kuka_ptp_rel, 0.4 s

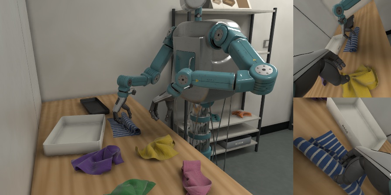R joints 34 6 -39 79 16 -89 36, 457 -83 39, -43 0 -90, 90 1 -43, 41, tips 15 18 124, 21 74 125, 4 74 126. L joints 16 63 -30 124 62 -55 -6, 382 241 153, 0 0 -100, -67 74 0, 29, tips 15 -25 124, 21 -69 126, 4 -69 125. Torso joints 376. Base. Camera 800 1097 532, -36 -89 -29, -92 38 -2

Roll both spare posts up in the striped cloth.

R: PTP_REL {A1 -2.35, A2 1.51, A3 -0.84, A4 4.31, A5 -3.23, A6 3.19, A7 1.67}
R: GRIP(48.1)
R: SET_thumb({thumb_x -0.1, thumb_y -1.1, thumb_z 0.0})
R: SET_index({index_x 0.1, index_y 3.0, index_z 0.0})
R: SET_middle({middle_x 0.0, middle_y 3.0, middle_z 0.0})
L: GRIP(28.9)
